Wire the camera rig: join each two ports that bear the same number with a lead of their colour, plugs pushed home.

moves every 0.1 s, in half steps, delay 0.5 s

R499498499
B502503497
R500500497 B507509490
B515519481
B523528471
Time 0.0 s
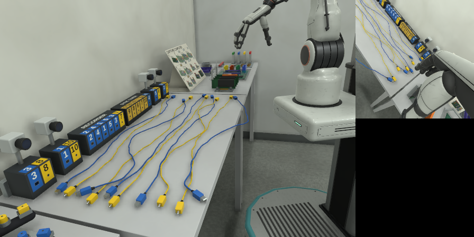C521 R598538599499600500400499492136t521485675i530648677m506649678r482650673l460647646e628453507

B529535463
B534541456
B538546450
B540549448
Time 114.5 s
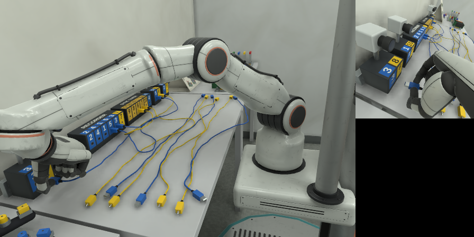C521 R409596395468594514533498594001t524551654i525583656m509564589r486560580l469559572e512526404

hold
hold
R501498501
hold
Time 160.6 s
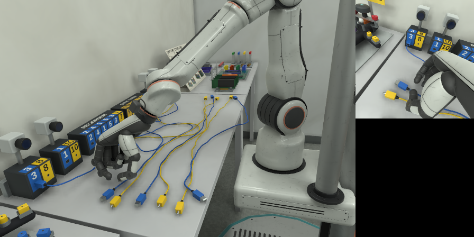C521 R449601400490593464408505538008t525546655i525588657m509561605r486557594l470555584e571486440

R489520471
R491524474
R495524485
R498520496
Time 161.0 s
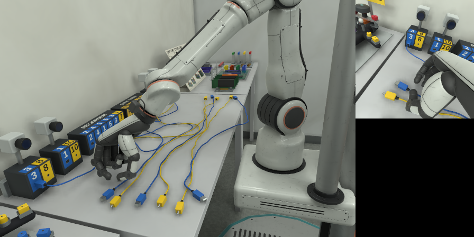C521 R448601400490593464408505538008t525546655i525588657m509561605r486557594l470555584e570486440

R501512501
hold
hold
Rt500502500i500497500
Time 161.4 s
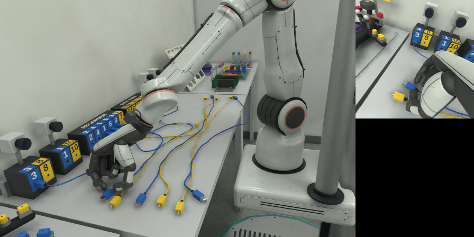C521 R446606394491593464407506537008t525546655i525588657m509561605r486557594l470555584e564487437

Rt500505500i501495500
hold
Rt500504500i501495500
Rt500500499i500499499
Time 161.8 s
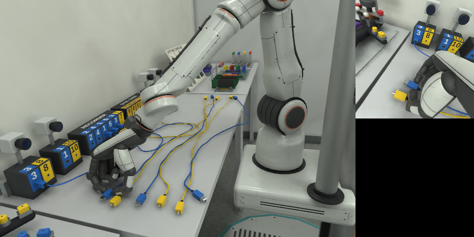C521 R446608394491593464407505538008t525546655i525588656m509561605r486557594l470555584e562487437

Rt500503498i500495498m500500497r500501497l500500498
Rt501507496i501492496m500499495r500500496l501501496
Rt500506498i501494498r500500496
Rt500503499i500497499m500500495r500500496l501501496
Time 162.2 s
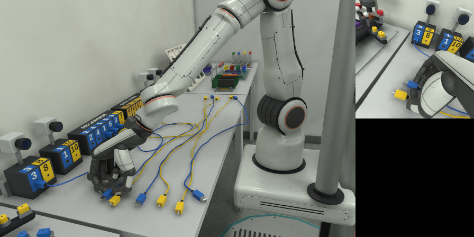C521 R446608394491593464407505538002t525549655i526584657m509562605r486557594l470555584e562488437

Rm500500495r500500496l501501497
Rm500500496r500501496l500501497
Rm500500496r500501496l500501497
Rm500500496r500501496l500501497
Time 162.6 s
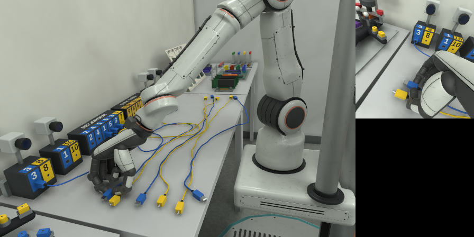C521 R446608394491593464407505538000t525550654i526582656m509561602r486557591l470556581e562488437

R501496501t501505498i501496498m500501496r499501496l500501497
R497474506i501495498m500501497l500501497
R493452510499502501500m500502498r499502498
R487442518501514501500t501506498i501494498m500502498r500502498
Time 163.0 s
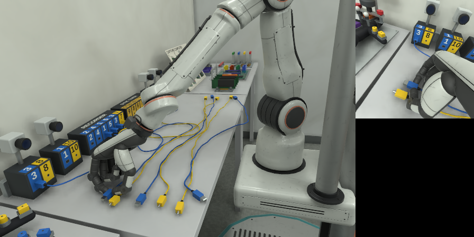C521 R446608394491593464407505538001t524550654i526582656m509561596r486558586l470557577e562488437

R483446525501528501500t501505498i501495498
R482460526500536500500t501507498i501494497m500501499r500502499
R482476526500538500500t501508497i501493496
R481488524503538500500t501509497i501491496
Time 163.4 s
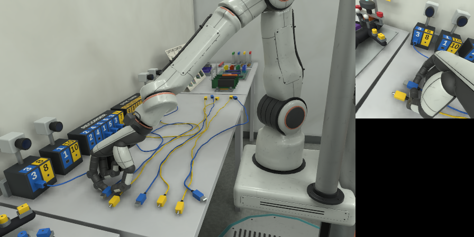C521 R445604395490593464408505538001t524550654i526582656m509562591r486559581l469559573e563487437

R481494524503540500500t501510496
R484498524501540501500t501511495i502489495
R484500524501538501500t501512495i502489494
R484500521501538501500t502513495i503488494
